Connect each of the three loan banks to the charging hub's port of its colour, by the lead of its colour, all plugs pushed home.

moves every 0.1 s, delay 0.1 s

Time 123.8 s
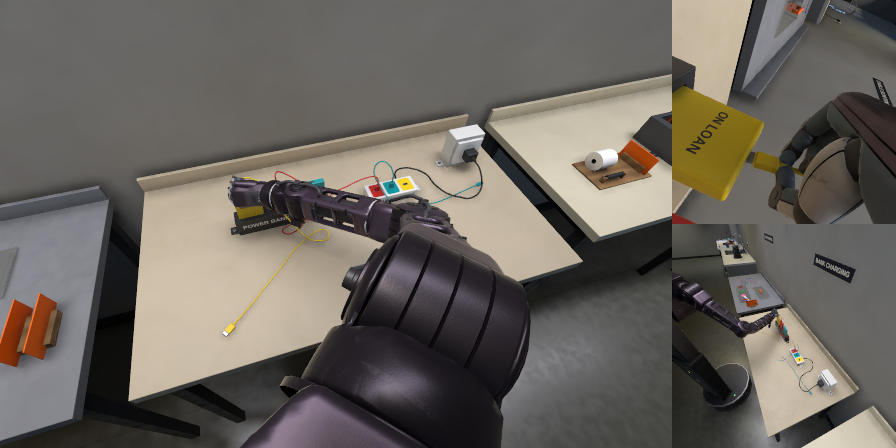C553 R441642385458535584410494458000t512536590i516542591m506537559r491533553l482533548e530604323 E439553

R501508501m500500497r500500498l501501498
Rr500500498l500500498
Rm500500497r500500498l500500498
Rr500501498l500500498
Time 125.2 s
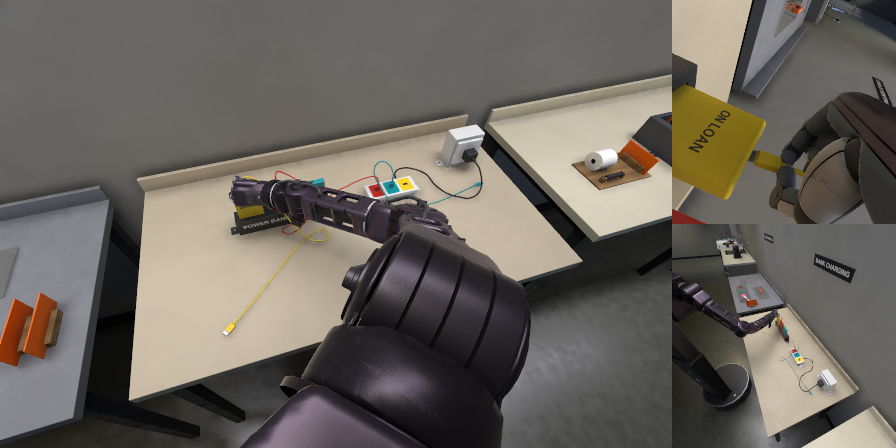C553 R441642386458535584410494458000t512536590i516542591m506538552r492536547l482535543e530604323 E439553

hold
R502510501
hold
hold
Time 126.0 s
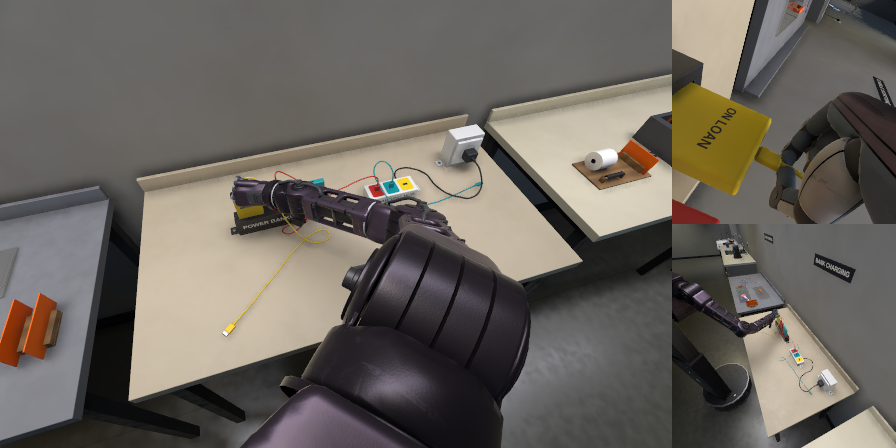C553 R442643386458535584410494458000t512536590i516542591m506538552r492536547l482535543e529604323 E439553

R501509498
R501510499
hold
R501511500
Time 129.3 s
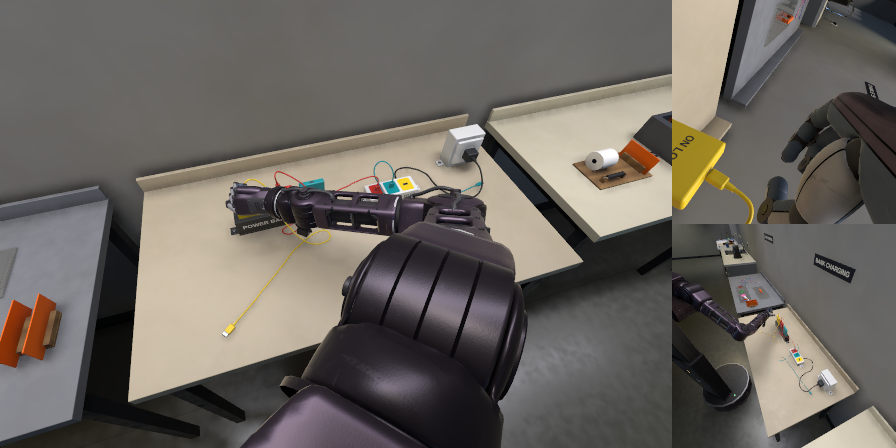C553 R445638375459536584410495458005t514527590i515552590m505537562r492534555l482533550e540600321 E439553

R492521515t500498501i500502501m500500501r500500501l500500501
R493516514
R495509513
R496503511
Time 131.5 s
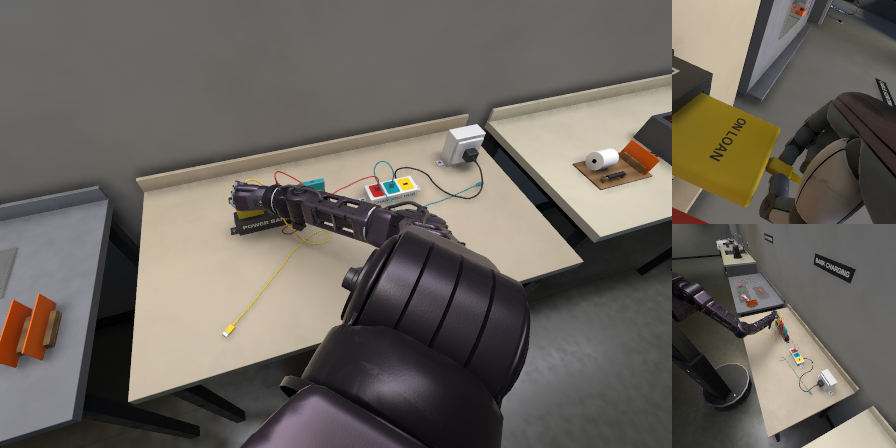C553 R442645384459536584410495458002t515528590i515548591m506537556r492533550l482533545e530605320 E439553

Rm500500498r500500498l500501498
R500498499
hold
R500497499m500500498r500501499l500501499
hold
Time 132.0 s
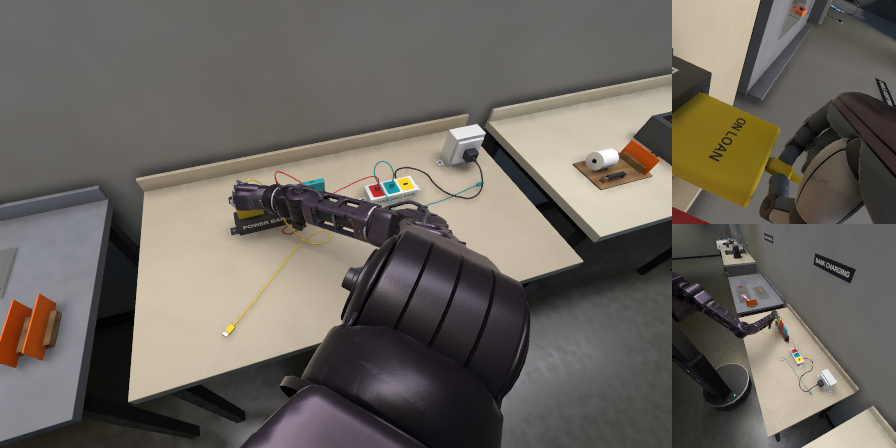C553 R442645384459536584410495458002t515528590i515548591m506537555r492533549l482534544e530605320 E439553

hold
hold
R499500499t501509496i502491496m500501500r499501499
R499501499t501510496i502491495
R499502499i501490495
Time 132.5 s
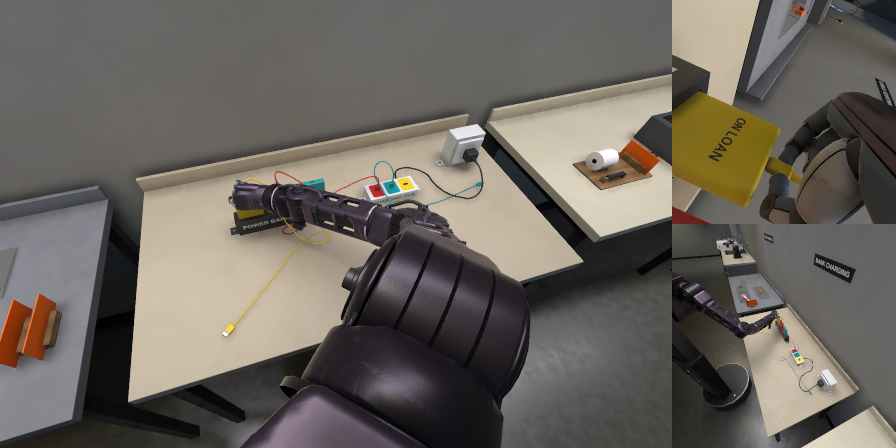C553 R442645384459536584410495458001t515528590i516547592m506537553r492535548l482535543e530605321 E439553

R500502499t501510496r500501499
R500503499
R499503499
R499504499
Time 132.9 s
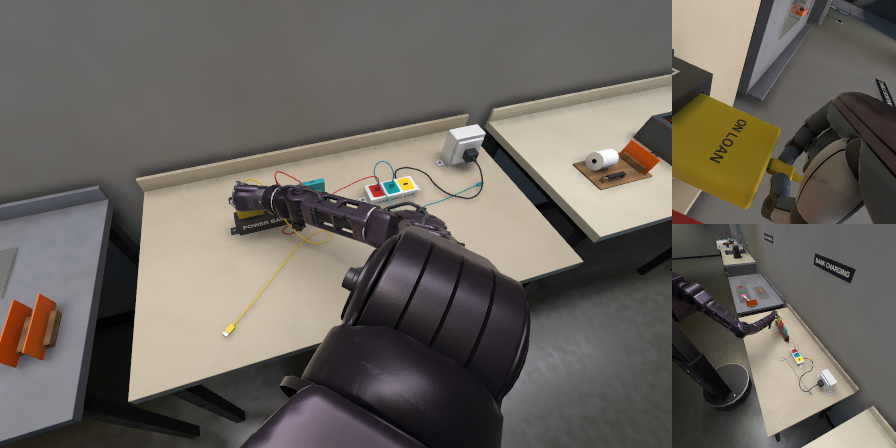C553 R441646384459536584410495458001t514529590i515547592m506538553r491536547l482535543e529606320 E439553

R499504499
hold
hold
R500504499500500500500t504514493i503485491
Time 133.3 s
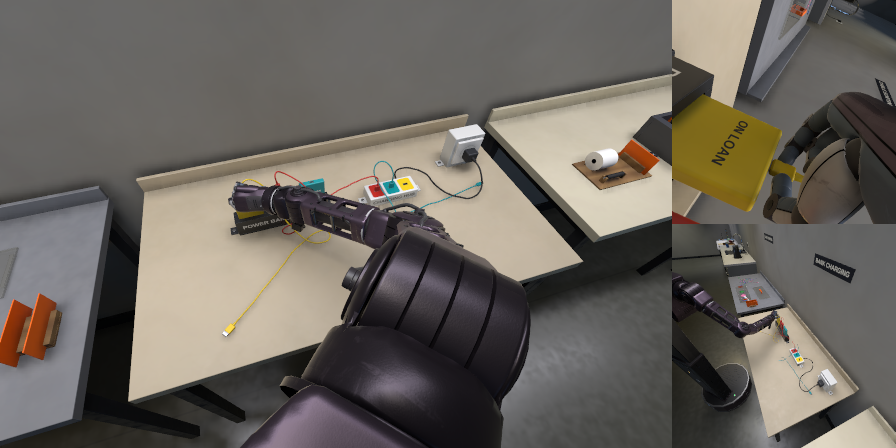C553 R441646385459535584410495458001t513529590i515547592m506538553r492536547l482535543e529606320 E439553

R500505499500500502500t505517491i504483489
R500506499499500503500i504483488
R501507499498500504500t505517491i504483488
R501507499498500504500
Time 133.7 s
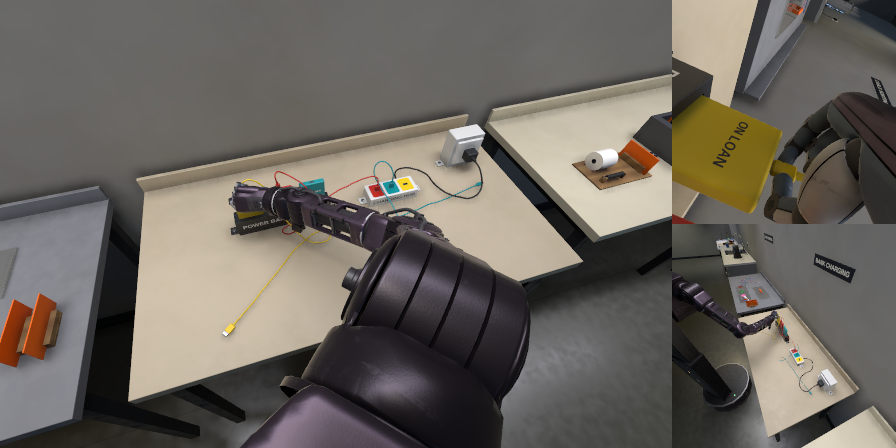C553 R441646385457535584410491458000t512530589i515547592m506538553r492536547l482535543e527609318 E439553

R501507499
R501507499
R501507499500500500500
hold
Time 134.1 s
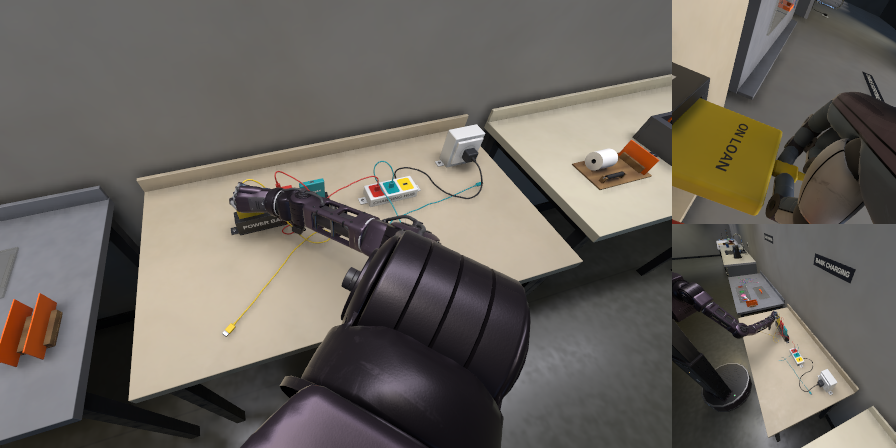C553 R441647385456534583410488458000t512530589i515547592m506538553r492536547l482535543e527610317 E439553

hold
hold
R501507500
R501508500
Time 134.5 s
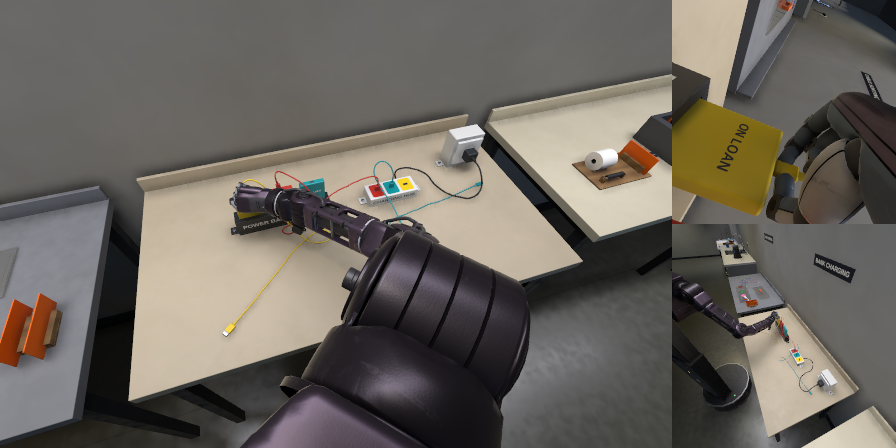C553 R441647385456534583410487458000t511530589i515547592m506538553r492536547l482535543e527610317 E439553

hold
R501508499t508516492m500500499
hold
hold
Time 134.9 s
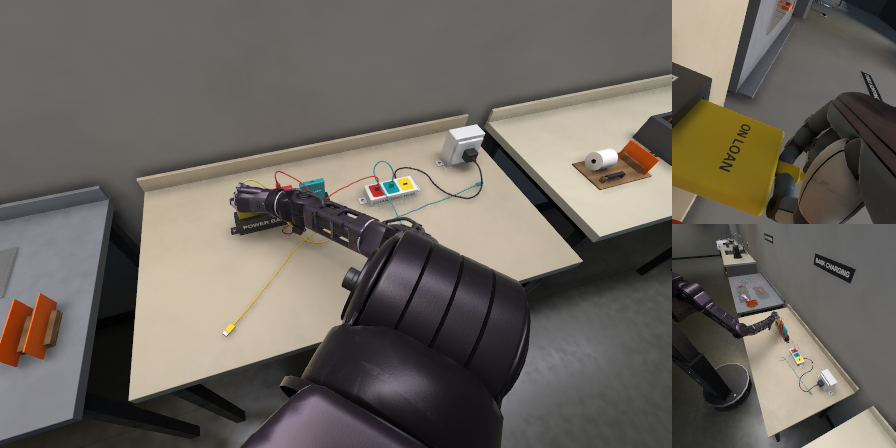C553 R441647385456534583410487458000t512530589i515547592m506538552r492536547l482535543e526610317 E439553

Rt504509497i502490495
R500506499t499500500i500499500m500500501
R500504499t500498500i500502500
R500503499t500496500i500503499
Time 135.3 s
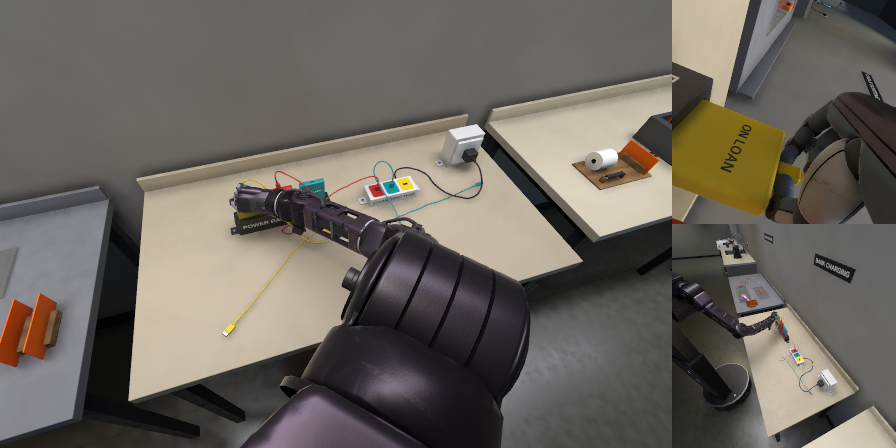C553 R441647385456534583410487458002t511529590i515549593m506538553r492536547l482535543e526610317 E439553

R499500498t500492500i499509499m500499502r500500501l500500501
R500497497t501492501i499509499m500499505r500498505l501498502
R501494495t502493501i499508499r500499504l500498504
R503490492501500499500t503498501i500502500m500500505l500499503
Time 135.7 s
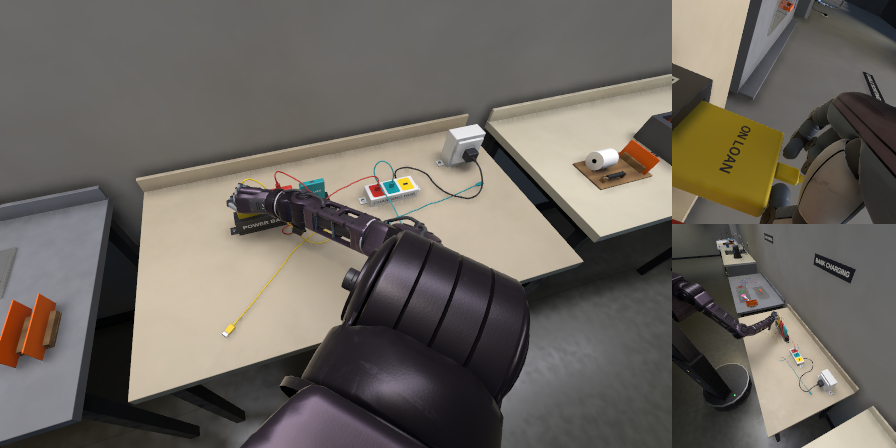C553 R442647384456534583410488458013t512521590i514558591m506537556r492534550l482534544e528610316 E439553

R506485485501500498500t502501500i500499500m500500505r500500502
R510480478502500496500t501502500l500500501
R512477474503500496500i500498500r500500502l500500501
R512477473503500496500l500500501
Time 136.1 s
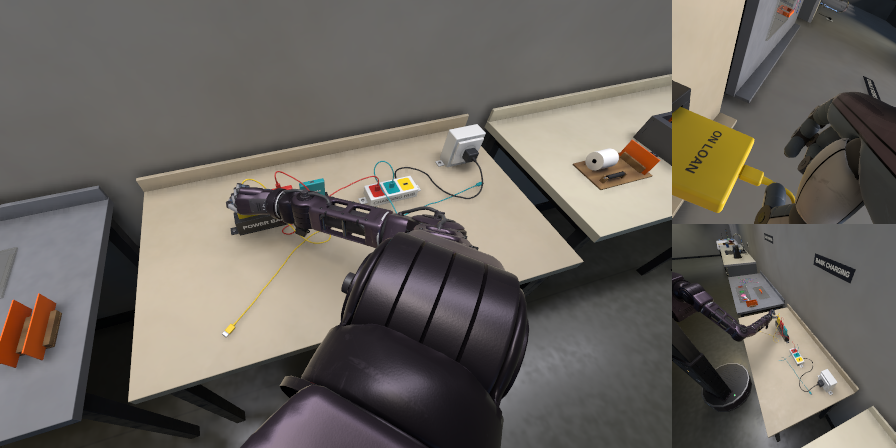C553 R446639376458534584410493458013t514521590i514558591m506537562r492534552l482533547e540603319 E439553

R509482477502500496500r500500502l501500501
R506487483l501500501e515481508
R503493491r500500502l500500501e507489505
Rl500500502e502496502
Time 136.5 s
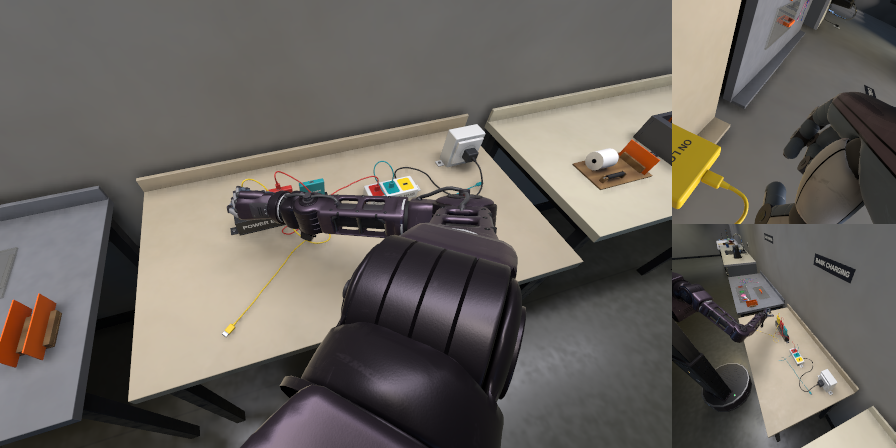C553 R449633369459534585409497458012t514522590i514557591m506537562r492534554l482533549e547596322 E439553

hold
hold
hold
R503502499t500502500i500498500
R507505499t501508497i501493497m500500498r500500498l500500499
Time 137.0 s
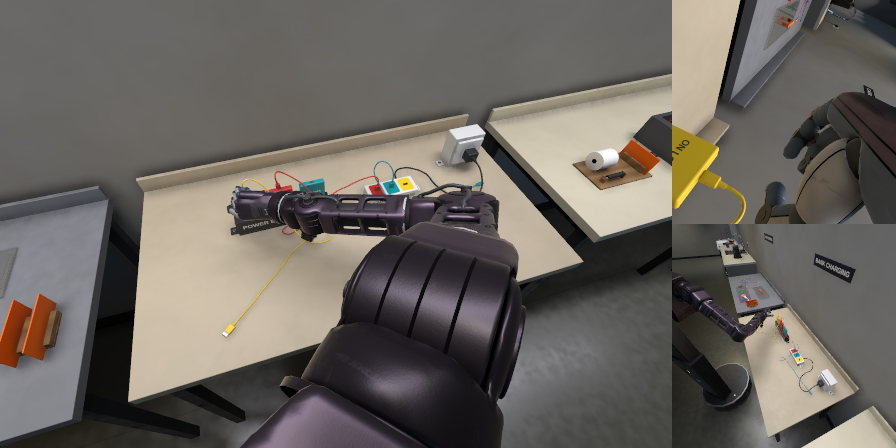C553 R449634369459534585409497458012t514522590i514557591m506537562r492534555l482533550e547596322 E439553

R514510498499500500500t500503499i500497499m499500500r500499500l501500500
R520513498t501509497i501492497m500500498r500500498l501500498
R525514501499500500500t500499501i500499501m500500501r500500501l501500500
R526512506t501505498i501494498m500500499r500500499l500500499
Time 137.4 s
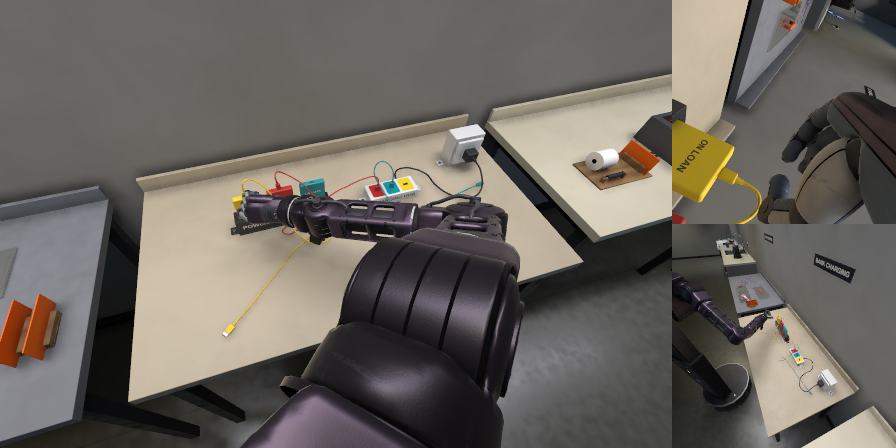C553 R454637368459535584410496458004t515528589i515552590m505537561r492534555l482533549e550599317 E439553

R526510510t500495502i499505502m500500502r500500501l500500501
R524508511i499505502r500500501
R518506509
R511503506
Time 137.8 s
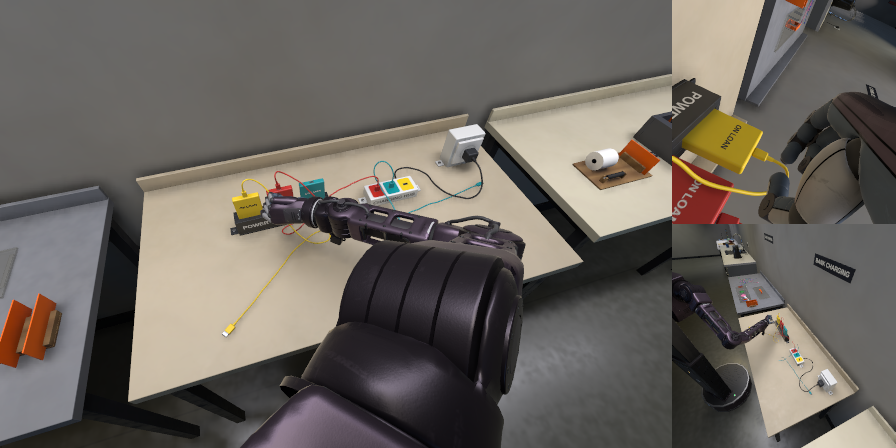C553 R466642373459535584410496457006t515526590i515553591m505537562r492534555l482533550e554603309 E439553

hold
R501500500
hold
hold
hold
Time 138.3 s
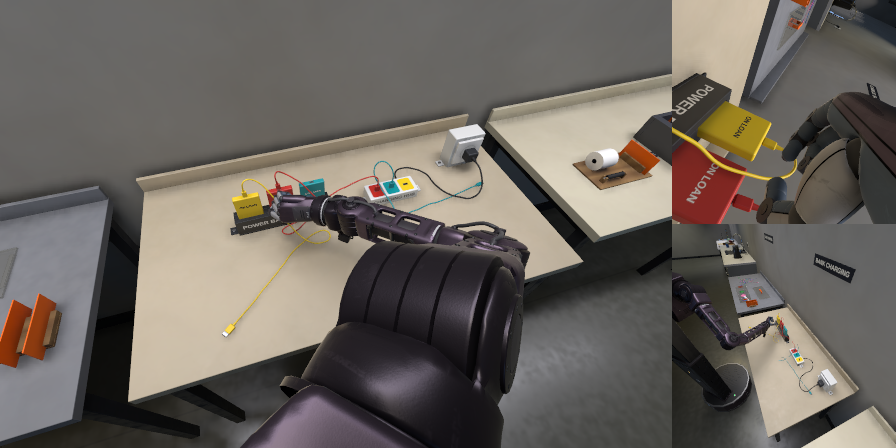C553 R468642374459535584410496458008t515525590i515554591m505537563r492534555l482533550e555603308 E439553

hold
hold
R498500500
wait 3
R497500504
R494501511499500500500
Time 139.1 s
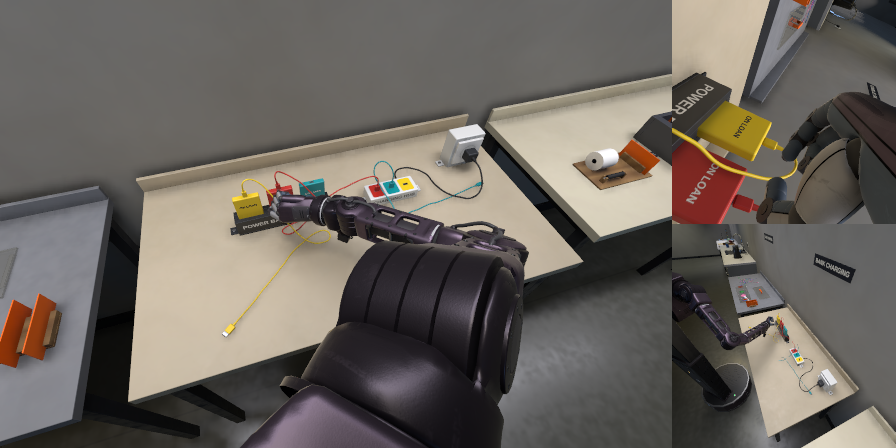C553 R468643374459535584410496458008t515525590i515554591m505537563r492534555l482533550e554603308 E439553

R491502519
R488503524
R488503525
R489503521
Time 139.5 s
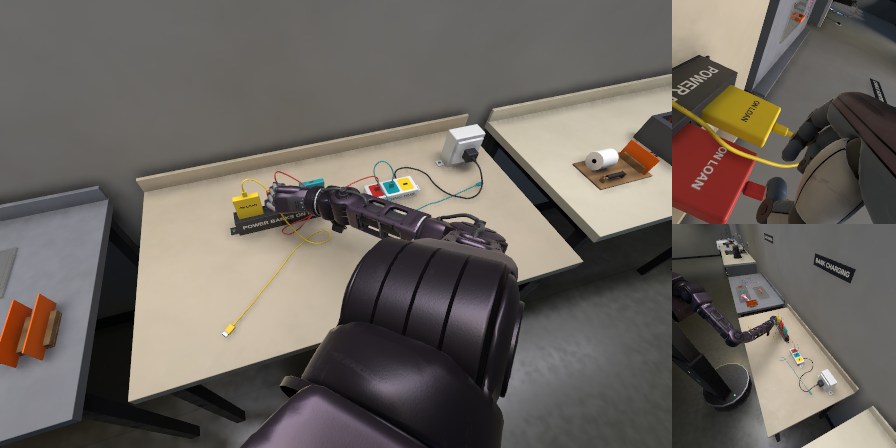C553 R463644384459536584410495458008t515525590i515554591m505537563r492534555l482533550e546604314 E439553

R492502516
R494501512
R496501508
R497501505
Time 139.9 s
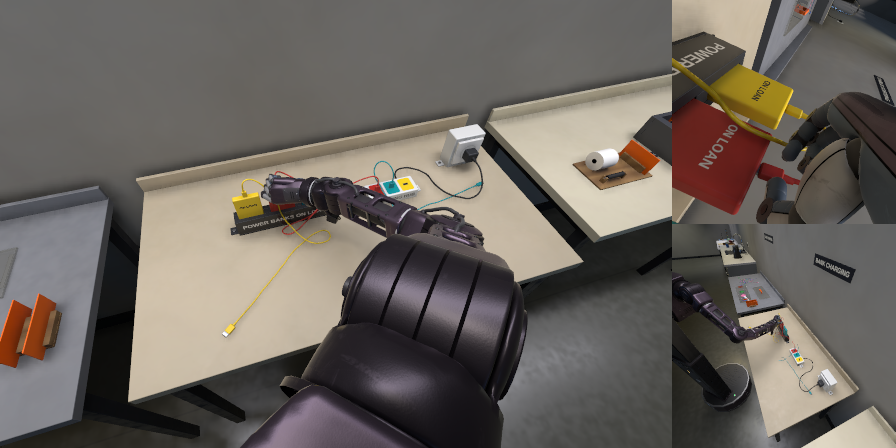C553 R461645389459536584410495458008t515525590i515554591m505537563r492534555l482533550e541605316 E439553

hold
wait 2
R500499500
Rt500505500i501495500
hold
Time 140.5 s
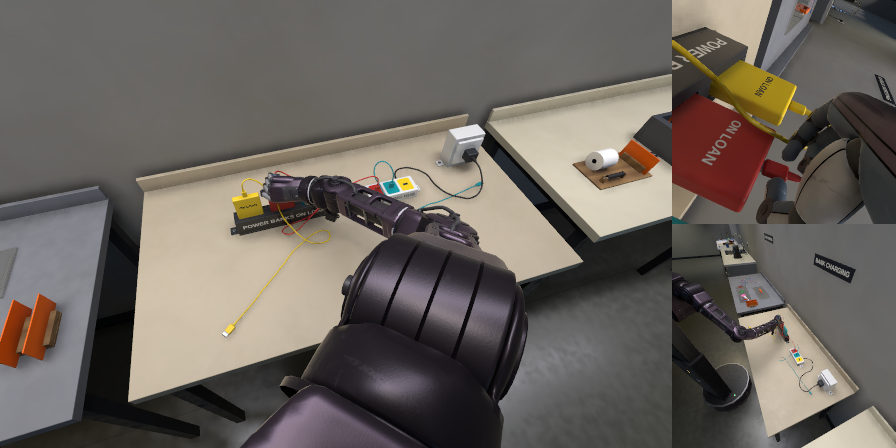C553 R461645390459536584410495458008t515525590i515554591m505537563r492534555l482533550e540605317 E439553

Rt500502500i501495500
Rt500497500i500495500
Rt500499499i500498499
Rt501505498i501495497m500500498r500500498l500500499
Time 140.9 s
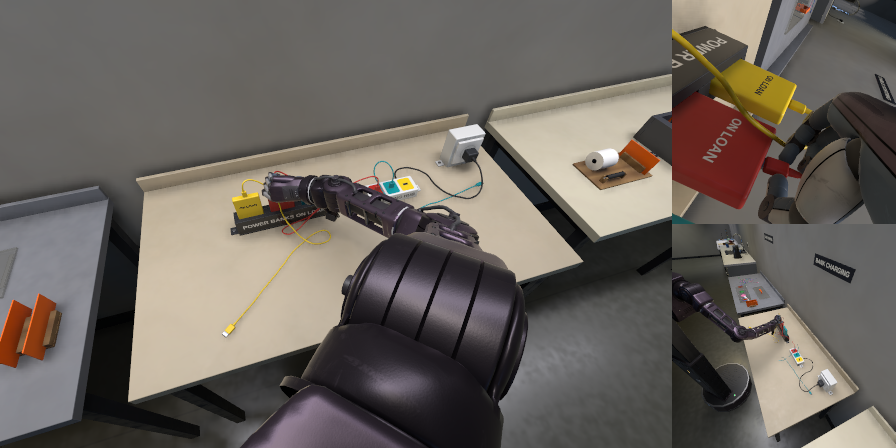C553 R461645391459536584410495458004t515526591i515549592m505537563r492534555l482533550e540605317 E439553

Rt501510496i502492495m500500497l500500498
Rt501511496i502491495r500500497
Rm500500497l501500498
Ri501491495r500500498l501500498
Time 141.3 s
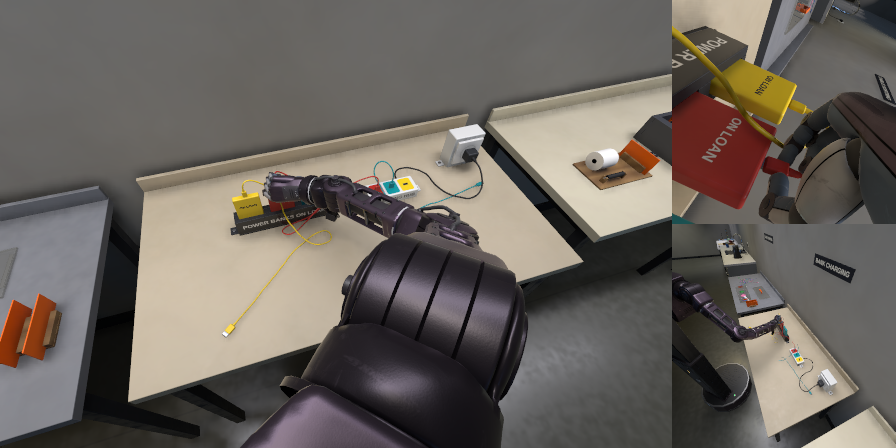C553 R461645391459536584410495458001t515528590i517548591m505537560r492534553l482533548e540605317 E439553

Rt501509496m500500497r500500498
R499500499r500500498l500500498
hold
Rm500500498r500500498l500500498
R500500499499500501500t502514493i501486492m500500498l500501498
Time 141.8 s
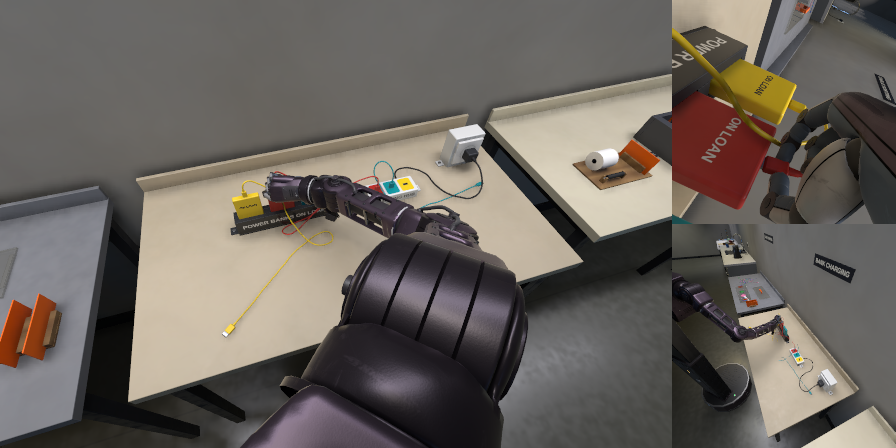C553 R461645391459536584410495458001t515529590i518548591m506537556r492534550l482533545e539605317 E439553

R500501499499500503500t502517491i501484490m500500498r500501498
R501503499499500504500t502517490i502484489m500501498
R501503500499500505500t503518490i504484489l500501499
R501504500498500505500r499501499
